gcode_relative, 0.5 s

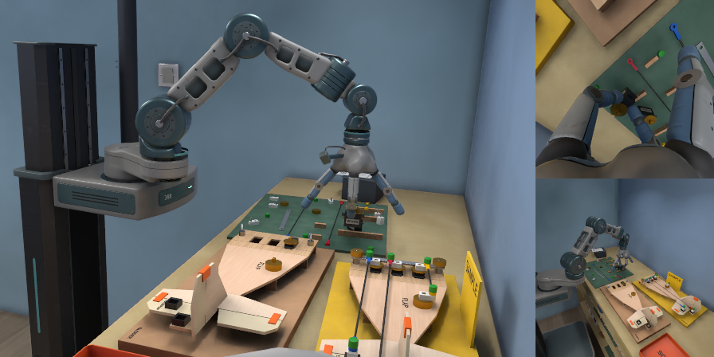R 619 80 891, 1 0 -100, -21 98 0, 16, tips 0 -16 158, 110 0 149, 0 19 158, -112 0 148. Base. Camera 848 -1126 1254, -34 91 -24, 93 35 4

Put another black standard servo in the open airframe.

G91 G1 X-61.8 Y-68.5 Z16.8 A0.2 B-0.1 C-35.9 S1.1
